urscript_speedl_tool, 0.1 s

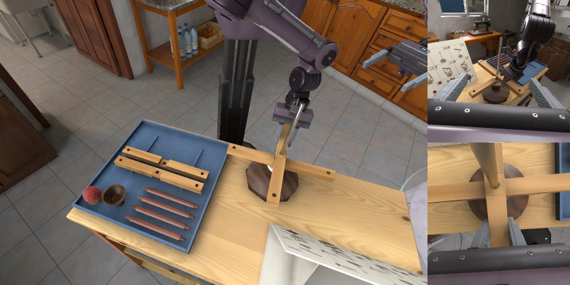R 237 549 463, -10 95 -29, -95 0 32, 30. L 472 329 517, -87 26 -41, -43 0 90, 110. Base. Camera 690, 1 77 64, 100 -1 0

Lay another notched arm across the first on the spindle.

speedl(in_tool([-0.008, 0.003, 0.018, 0.00, 0.02, 0.00]), a=5) # right
rq_move(255) # right
speedl(in_tool([0.000, 0.000, 0.000, 0.00, 0.00, 0.00]), a=5) # left
rq_move(0) # left
set_base([0.000, 0.000, 0.00])
